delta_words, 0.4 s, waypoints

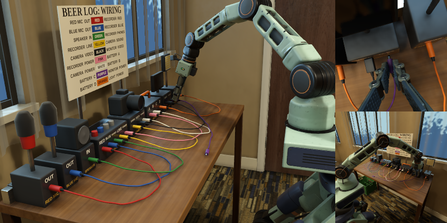R 29 416 1549, -32 94 12, 36 0 93, 11. Base. Camera 480, -1 30 95, 100 3 0

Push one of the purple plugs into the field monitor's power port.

R left 9 away 4 tipaway 0 close 11
